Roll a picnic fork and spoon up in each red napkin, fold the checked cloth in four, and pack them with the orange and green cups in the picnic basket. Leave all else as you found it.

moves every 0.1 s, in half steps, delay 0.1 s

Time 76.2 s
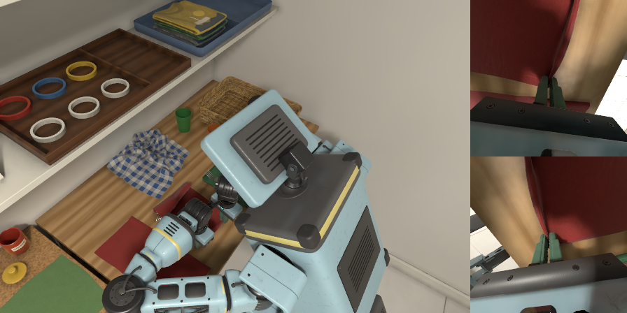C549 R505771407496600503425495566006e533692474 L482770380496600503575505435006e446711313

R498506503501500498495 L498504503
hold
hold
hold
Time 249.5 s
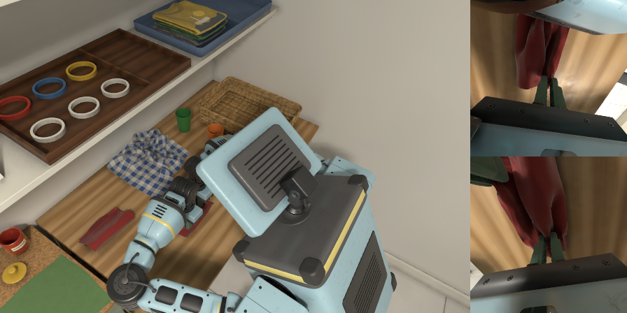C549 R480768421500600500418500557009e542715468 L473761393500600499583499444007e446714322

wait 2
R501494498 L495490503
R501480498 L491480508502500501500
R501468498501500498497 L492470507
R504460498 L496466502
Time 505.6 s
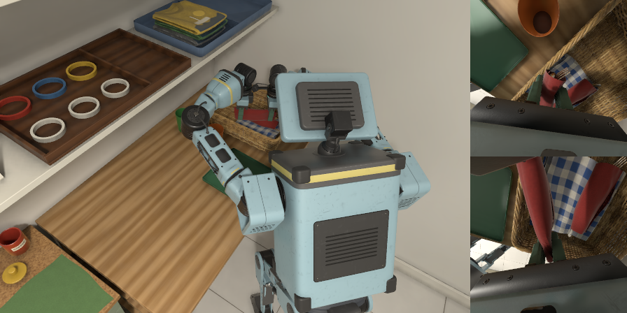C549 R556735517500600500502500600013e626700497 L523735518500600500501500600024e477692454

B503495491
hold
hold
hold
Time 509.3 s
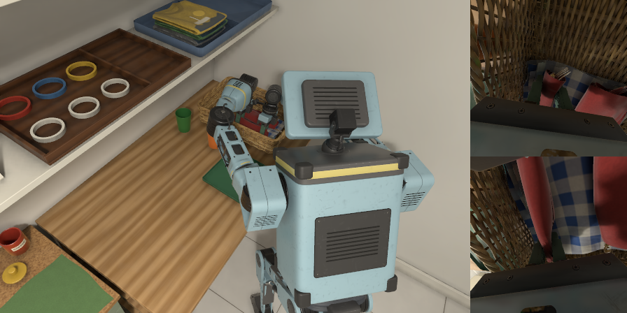C549 R549763515487597480551524583013e626719497 L520763533487597479551524582023e499707473

hold
R501500498
R501502498 L499500502
R501504498 L499502502
R501506498 L499504502
R500498500 L500498500
hold
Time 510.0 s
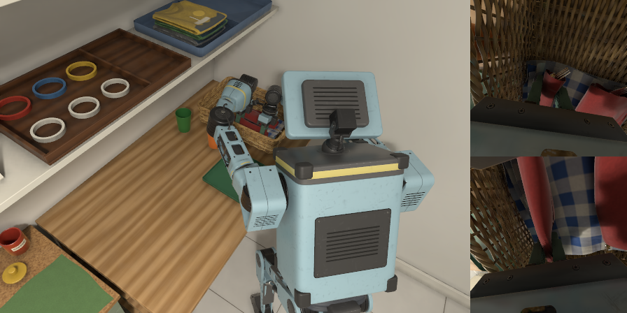C549 R548764515487597480551524583013e626719497 L520764533487597479551524582024e499707473

hold
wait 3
R501502498 L499502502
R503506500 L499506502
R503510500 L499508502500498500500
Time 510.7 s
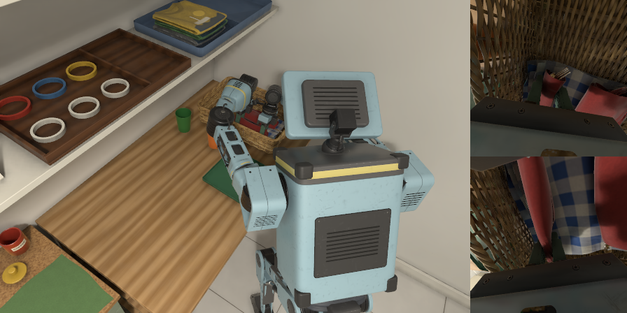C549 R549763515487597480551524583013e626719497 L520763533487597479551524583024e499707473

R503508500 L496508502
R501504498
hold
hold
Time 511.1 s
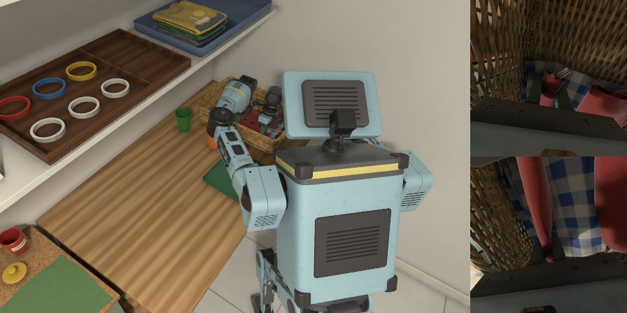C549 R549765515487597480551524583013e627720497 L520765533488597479551524583024e499708473

hold
hold
R500500500500500500500 L500500500500500500500
hold
hold
hold
R500500500 L500500500
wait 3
R501500498500500500503 L499502502
R502502497498498499507 L498502503502498501510
R504502498 L499502502
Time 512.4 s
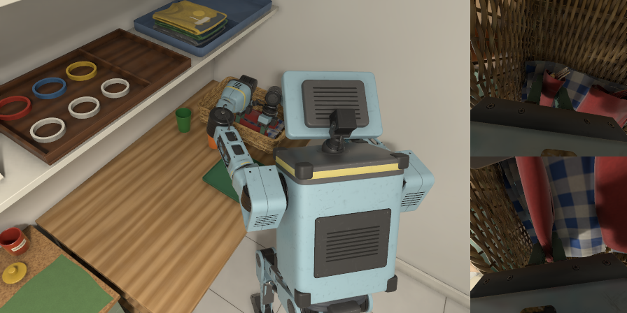C549 R549765515487597480551524583016e627720497 L520765533488597479551524583023e499708473

R502502501500500500506 L500502500500500503503
R502502501500500500500
R502500501500500500506 L500500503500500500490
R502500504 L502500504501500498506
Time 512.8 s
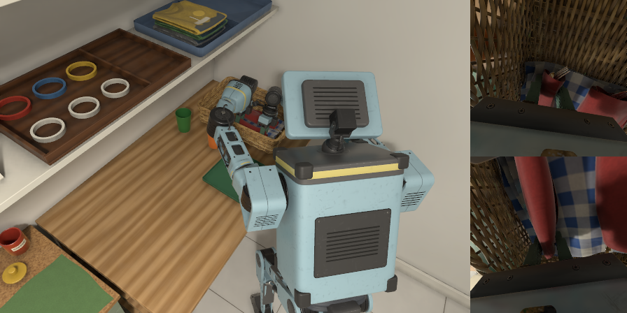C549 R549765515488597479550524583026e627720497 L520765533487597480550524583027e499708473

R503498505501500498507 L503500505501500498516
R507498508 L507498508
R507496511501500498505 L507496511503500500505
R507494513504500498500 L509494512504500498500
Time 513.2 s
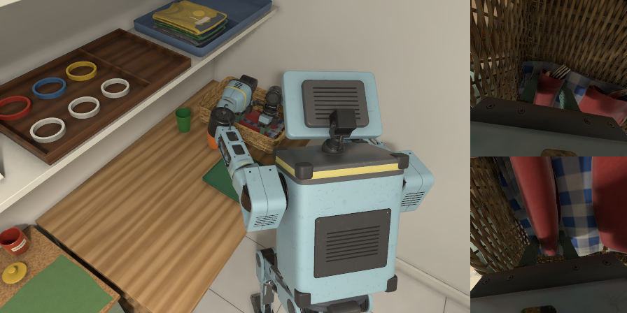C549 R550765516488597480551524583039e627720497 L520765534487597480550523583039e500708474

R506492512505500497504 L509490512505500497504
R509490512507500495500 L509488512507500495500
R509488512508500496503 L509488512508500496503
R507486511508500496500 L507486511508500496500
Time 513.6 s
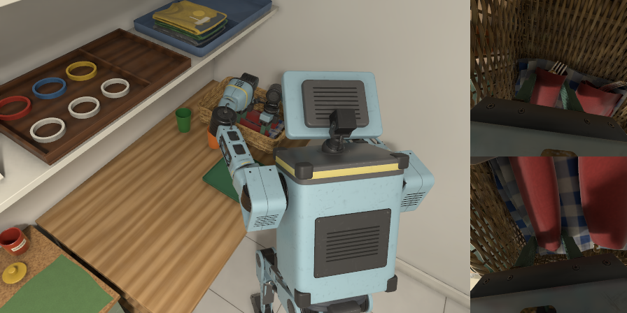C549 R552763519491598483551519584048e627718497 L522763537490598484551519584048e501707474

R505486509505500497500 L505486509505500497500
R504486508505500497500 L504486508505500497500
R505488507505500497504 L507488508505500497504
R503488505505500497500 L505488507505500497500
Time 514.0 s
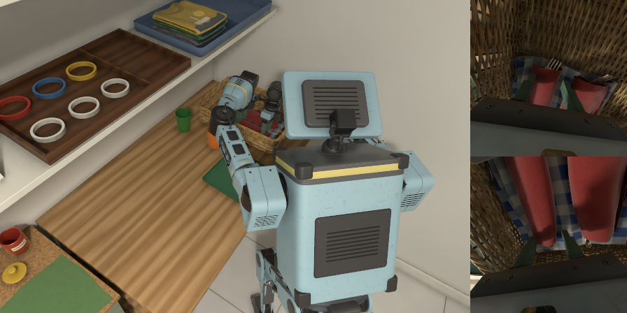C549 R553760521493599488552514584051e627715497 L524760539492599489551514585051e501706474

R503488505 L503488505504500498500
R503488505504500498500 L502488504504500498500
R503490505 L502490504
L502496501501500498500
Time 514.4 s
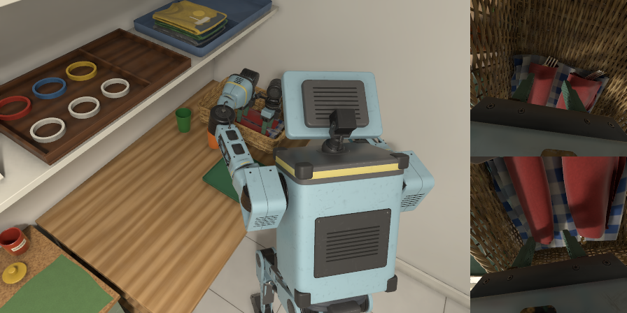C549 R554758522495600491552510585055e627713497 L524757540494600492551510585055e500705473

hold
hold
hold
hold
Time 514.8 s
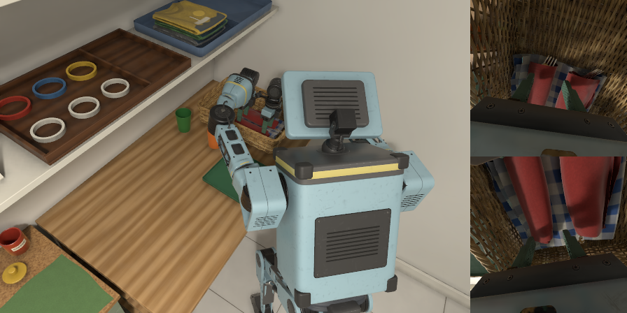C549 R554757523495600492552509585055e627713497 L525757541495600493551509585055e500705473

hold
L497500500
hold
hold
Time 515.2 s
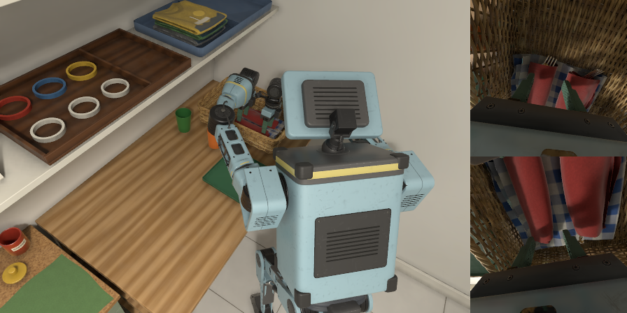C549 R554757523495600492552509585055e627713497 L524757541495600493551509585055e500705473

hold
R500484500505500497500 L502484501504500498500
R502468501508500493500 L502468501507500495503
R500458500511500493500 L502458501509500492500
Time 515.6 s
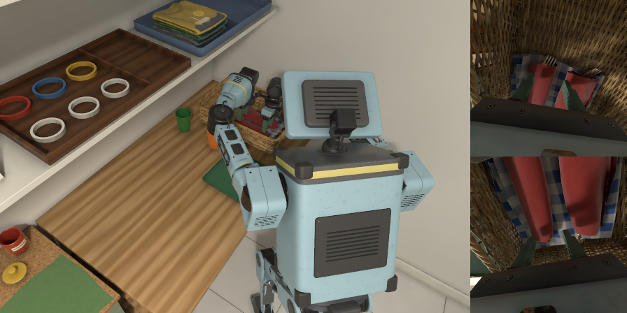C549 R554755523497600494552507585055e627712497 L525755541496600495552507585057e499704473

R502458501511500493500 L502458501511502493500
R502452501509498495500 L502452501509504495500e481472488
R504450498508500496503 L498448499507508498503
R508446493503500500500 L493444489505514504500
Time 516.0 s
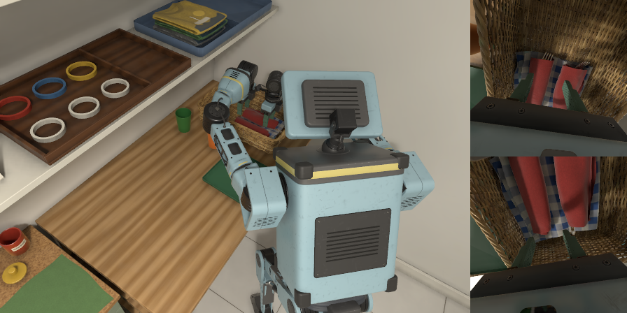C549 R554746523501600501552499585055e625705496 L525746541500600501553499585058e495700470

R516444490497500500500e512466501 L485444480502518507504
R517450488496500502500e516472502 L480452474503520510500
R515460487498500503504e518474504 L478466470503522510504
R511470489499500502500e516468500 L479480468507522508500
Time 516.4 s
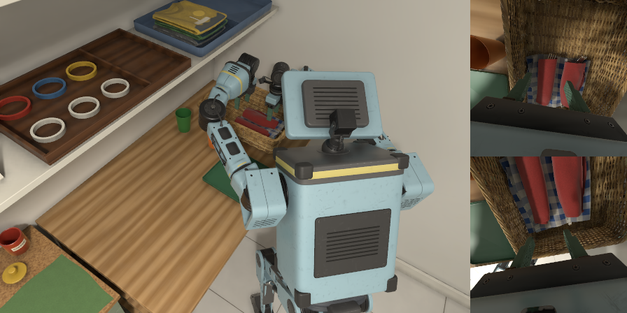C549 R557733520501600500552499585062e627699496 L521734536495600505565499576069e491694467

R509478489e510474497 L479492468509522507504e455494470
R507482491e508486499 L476498466509522507500e453494466
R506478489500500500505 L476492466509522507504
R507486491 L474500462508522506500
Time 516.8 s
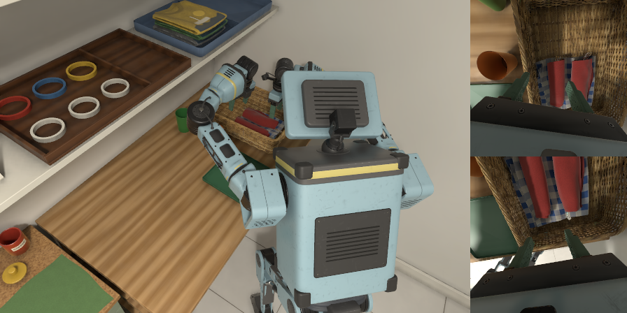C549 R559728518500600500552500585067e630694496 L516731529491599513577498564077e481691460

R506488492e508488499 L475498460508524506504
R503490492e507486498 L472498461509524507500
R503492492500500500503e503492500 L472498461509522507504
R504492495e503494500 L472498461509520507500
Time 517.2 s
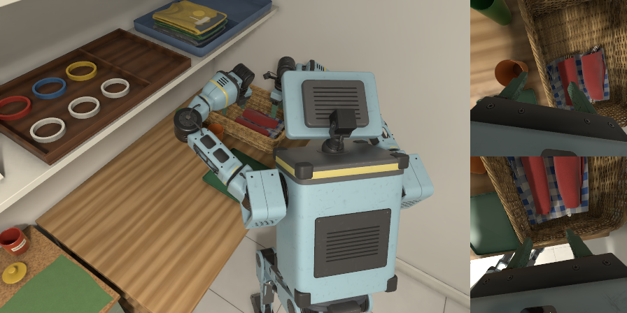C549 R560726516500600500552500585070e632691496 L511731520488597522587499549085e471692451

R504494495e503492500 L472500461509520505503
R504494495e503492500 L472504461510520503500
R501496496e504490498 L472506461510520503503
R501498498 L474512462508520503500
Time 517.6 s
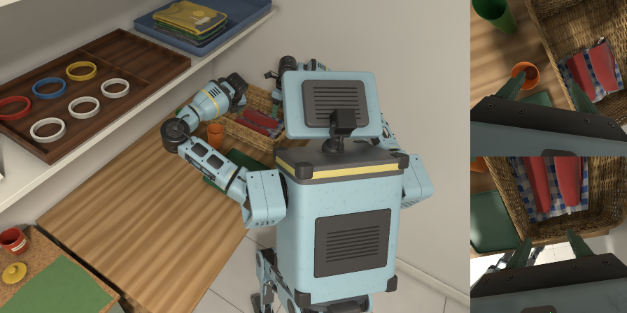C549 R561724515500600500552500585070e633690496 L505731511489594532594499535091e462694440

R501496498 L474514465508518503503
R502498497 L474514465509516502500
L476514466509514502500
R501498498 L479514468506514502500
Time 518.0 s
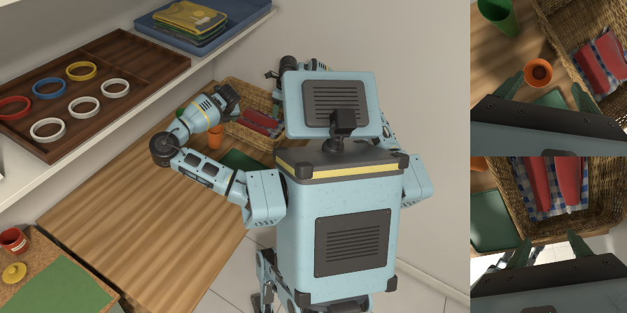C549 R562724515500600500552500585070e633689496 L499734503491591540598500522094e455699427

L483512474506512502500
L490506484
L497502495500502500500
hold
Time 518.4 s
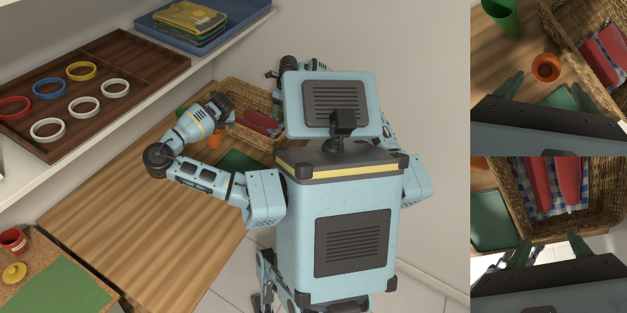C549 R562723514500600500552500585070e634689496 L496736498493590544599500515094e451702418

hold
hold
L498510503
L494522508
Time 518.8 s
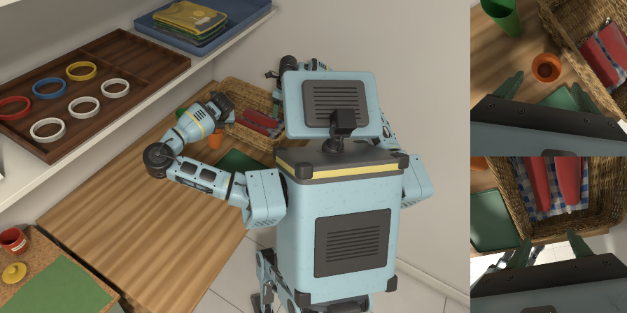C549 R562724515500600500552500585070e634689496 L496736499493590543599500515094e451702418

L491528511
L492532514
L493536515501500498500
L493538515
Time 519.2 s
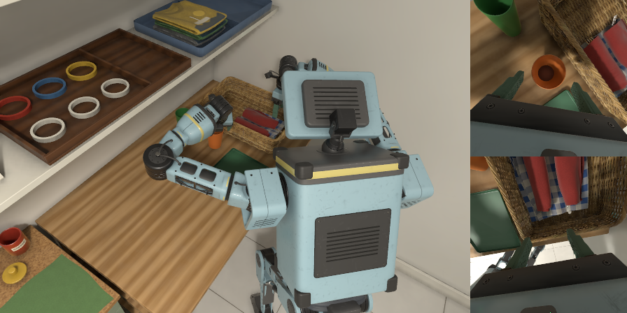C549 R562724515500600500552500585070e634689496 L494743501493590543599500515094e451704418

L495538516e503504505
L496538518
L496534518
L498534516
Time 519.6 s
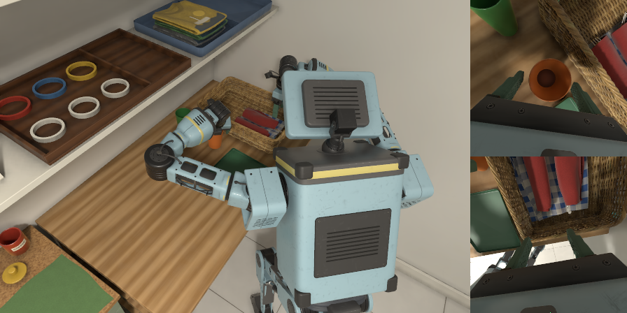C549 R562723515500600500552500585070e634688496 L493751505494590543599500515094e451706420

L499530514
L500524510
L501512506
L500504503
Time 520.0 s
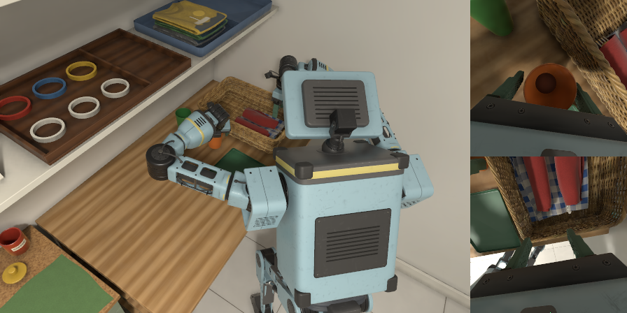C549 R562724515500600500552500585070e634688496 L493757508494590544599499515094e451708422

hold
hold
L500500500500500500497
hold
L498500499500500500497
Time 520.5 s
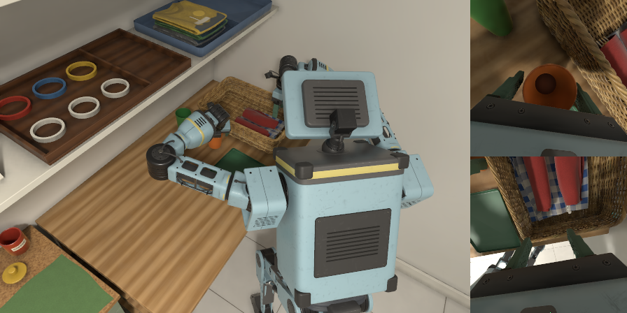C549 R562724515500600500552500585070e634688496 L493757508494590544599500515091e452708422

hold
L500500500500500500497
hold
L500500500500500500497
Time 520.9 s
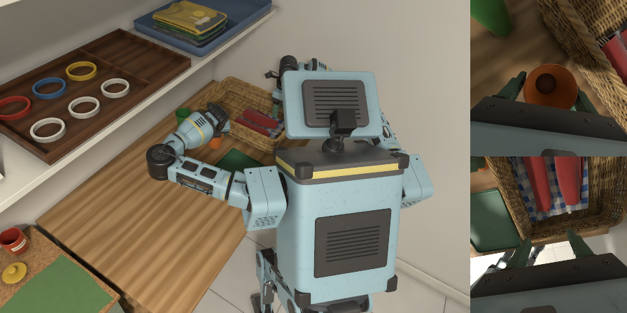C549 R562724515500600500552500585070e634688496 L493757508494590544599500515085e452708422

hold
L500500500500500500497
hold
L500500500500500500497
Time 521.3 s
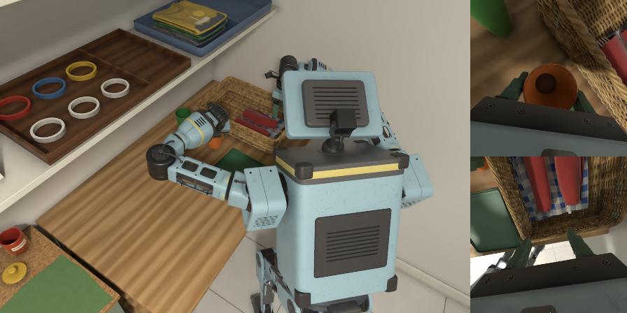C549 R562724515500600500552500585070e634688496 L493757508494590544599500515079e452708422

hold
L500500500500500500497
hold
L500500500500500500497
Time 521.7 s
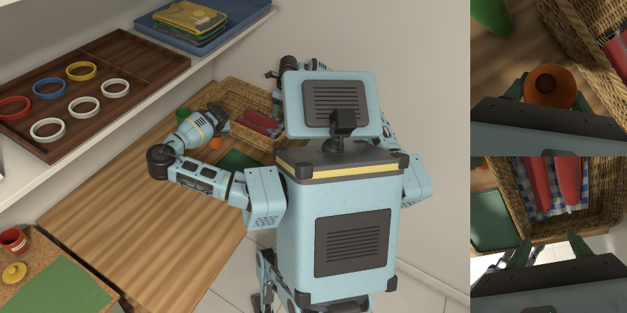C549 R562724515500600500552500585070e634688496 L493757508494590544599500515073e452708422

hold
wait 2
L500484500
L500466500
L500458500
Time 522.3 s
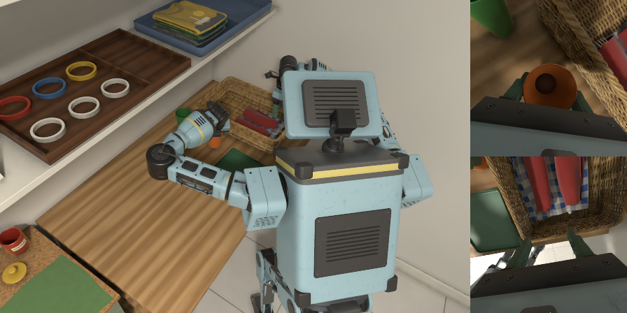C549 R562724515500600500552500585070e634689496 L493755508494590544599500515072e452708422

L502454501
L500452503499500502500
L499450502
L499444504e507474508
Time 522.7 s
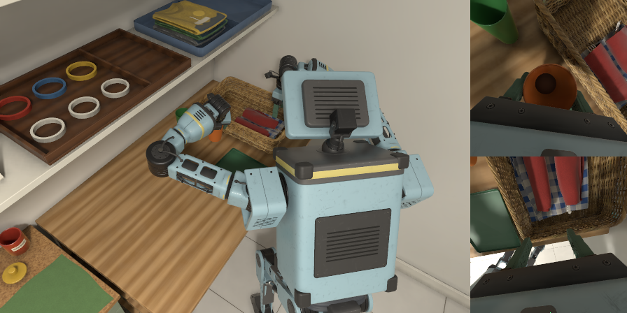C549 R562724515500600500552500585070e634688496 L493745508493590543599500515072e452705423

L499438507e507470508
L499436514
L497442523
L498456532
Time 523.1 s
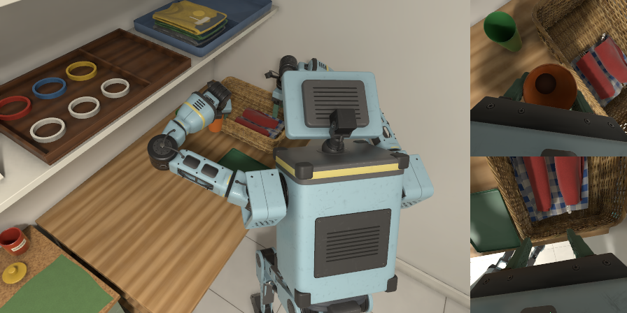C549 R562723514500600500552500585070e634688496 L493732510493590543599500515072e453700425

L499470540
L503482555
L505486568
L509490576e535486556
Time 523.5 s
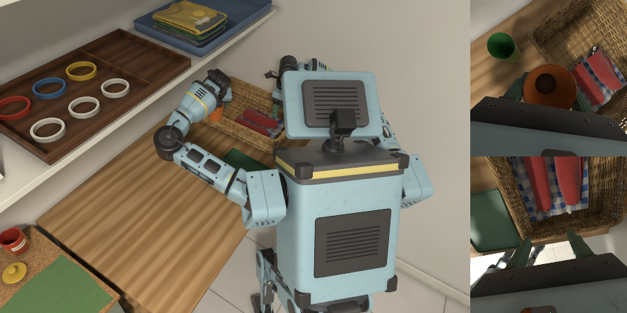C549 R562723514501600500552499585070e634689496 L493725521494590543599500515072e457697433

L512494575e540486556
L515498575e542488556
L515504572
L517508569
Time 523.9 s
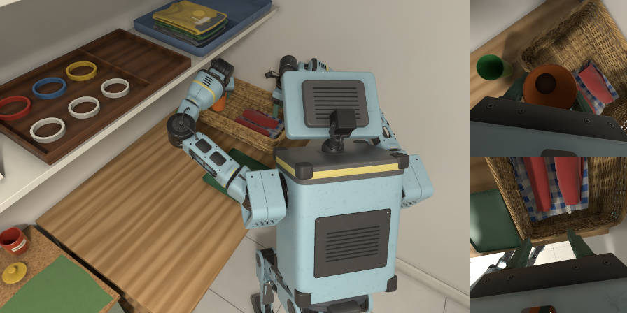C549 R562723515500600500552499585070e634689496 L495724537494590542599500515072e466694445

L518510568
L519510566
L522512563
L526520558502500501500
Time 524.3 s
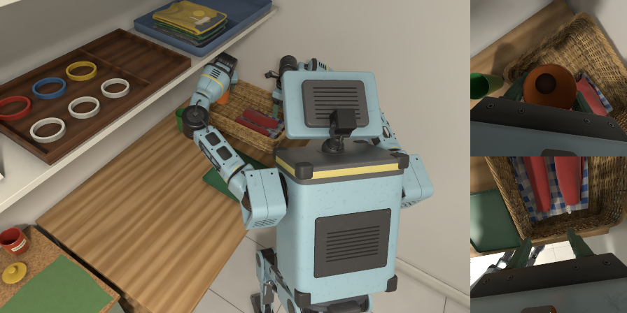C549 R562724515501600500552500585070e634689496 L499727552494590543599500515072e477694457

L525526555
L525532553
L525536550
L522540543
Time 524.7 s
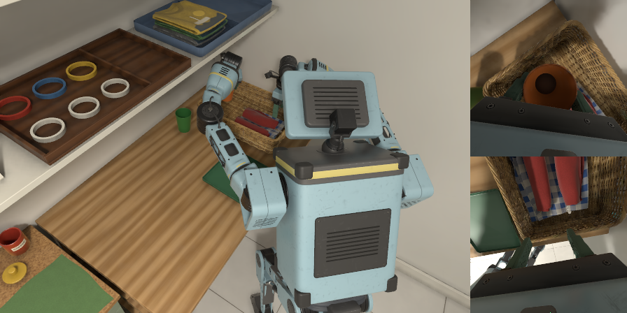C549 R562724515501600500552500585070e634689496 L505733565494590543599500515072e489697467

L519542535
L513542525
L511540519
L509542515e518514509
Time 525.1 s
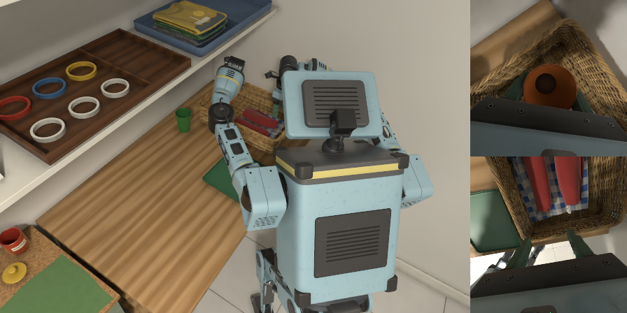C549 R562724515500600500552500585070e634689496 L508742572494590543599500515072e499702473

L509542512
L505540509
L505538507
L500522503
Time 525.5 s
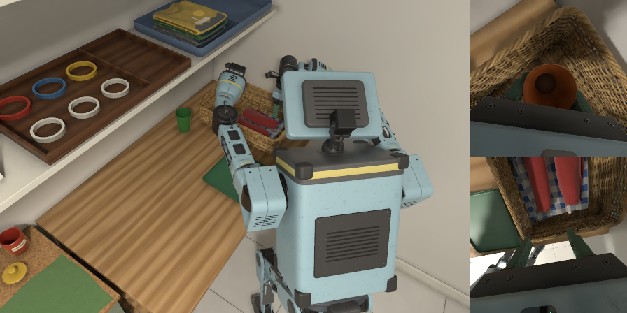C549 R562723515500600500552500585070e634689496 L510752574493590543599500515072e503706475

L500506500
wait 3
L500500500
L500502500
L500506500
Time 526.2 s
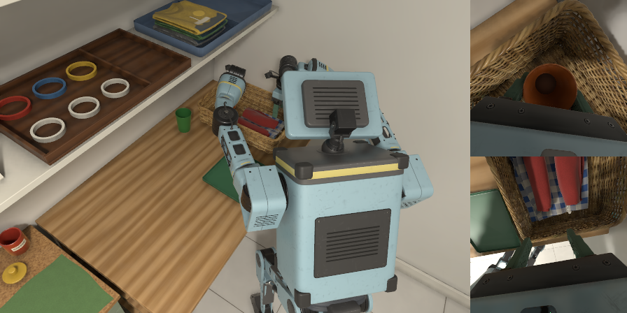C549 R562724515500600500552500585070e634689496 L510753574493590543599500515072e503708475

L500506500
L500504500
L500504500
L500506500
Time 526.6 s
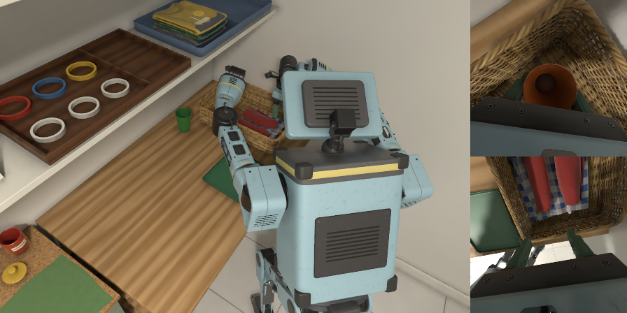C549 R562724515500600500552500585070e634689496 L510755574493590543599500515072e503708475

L500506500
L500504500
L500504500
L500506500
L500500500
L500500500500500500500
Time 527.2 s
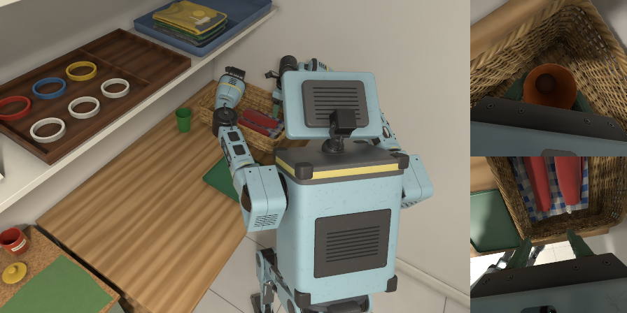C549 R562723514500600500552500585070e634689496 L510756574494590543599500515072e503709475

hold
hold
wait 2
L500500500500500500516
hold
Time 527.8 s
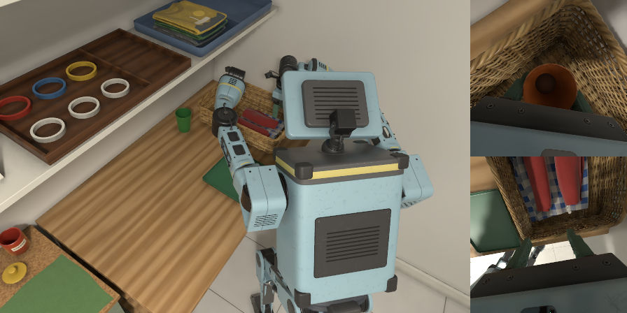C549 R562724515500600500552500585070e634689496 L510756574494590543599500515072e503709475

hold
hold
hold
hold
L501486493
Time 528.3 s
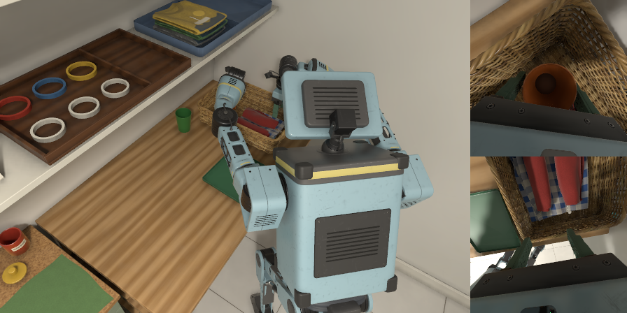C549 R562724515500600500552500585070e634689496 L510756574494590543599500515088e503709475

L501470486
L502460481
L503458480
L504454478
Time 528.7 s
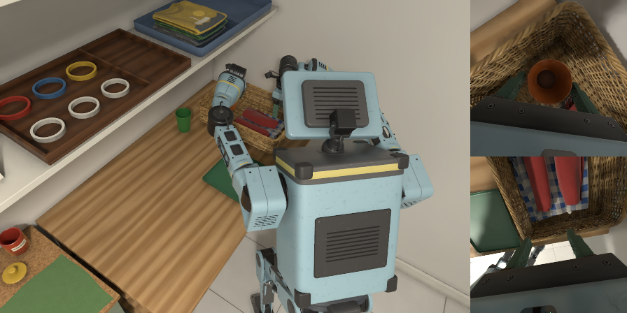C549 R562723514500600500552500585070e634689496 L510749571493590543599500515088e499706473

L504454478500500500503
L502460481
L502468484
L502482491
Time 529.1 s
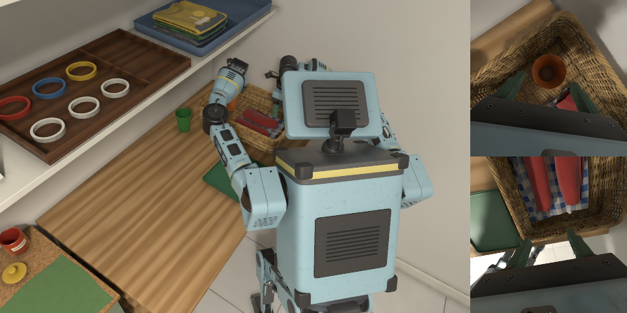C549 R562724514500600500552500585070e634689496 L511739567493590544599500515091e494701470

hold
hold
L500500500
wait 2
L487494487
